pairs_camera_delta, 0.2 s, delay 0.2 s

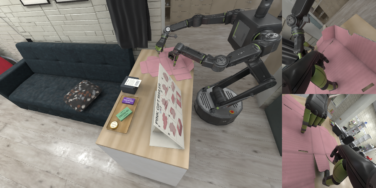R 190 -403 1293, -12 74 66, -48 54 -70, 29, tips 15 16 107, 16 76 108, 6 44 74, -10 40 66, -21 39 60. L 296 -295 1185, -1 65 76, 2 76 -64, 50, tips 14 0 124, 13 -86 125, 6 -44 73, -9 -41 65, -21 -40 59. Base. Camera 761, -13 -64 -75

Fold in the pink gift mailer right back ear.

R: position x=-3 y=-10 z=-40 rotation rx=-6.4 ry=-2.5 rz=+1.7 grip=-4 thumb thumb_x=+7 thumb_y=+4 thumb_z=-3 index index_x=+0 index_y=+0 index_z=-1 middle middle_x=+0 middle_y=+0 middle_z=+0 little little_x=-1 little_y=+0 little_z=+0 | L: position x=+5 y=+15 z=+13 rotation rx=-1.8 ry=+1.0 rz=-0.4 grip=-2 thumb thumb_x=+1 thumb_y=-3 thumb_z=+1 index index_x=+2 index_y=-4 index_z=+1 middle middle_x=+0 middle_y=+0 middle_z=-1 little little_x=+0 little_y=+0 little_z=+0 | base forward=+0 left=+0 turn_left=+0.1
